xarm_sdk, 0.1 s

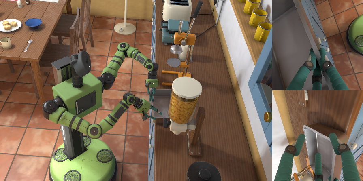R 471 303 104, 50 62 -60, 6 -72 -69, 56. L 322 409 46, 46 -38 -80, -63 -78 0, 7. Camera 1272 -708 1501, -51 52 -69, 67 74 6
right.set_servo_cartesian([470.6, 302.7, 103.6, -131.2, -23.4, -19.8])
right.set_gripper_position(471)
left.set_servo_cartesian([322.2, 408.9, 46.4, 179.9, -36.8, -39.0])
left.set_gripper_position(62)

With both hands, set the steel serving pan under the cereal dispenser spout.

right.set_servo_cartesian([476.5, 310.1, 88.6, -131.3, -23.4, -19.8])
left.set_servo_cartesian([322.7, 409.5, 45.4, 180.0, -36.8, -39.5])
left.set_gripper_position(0)
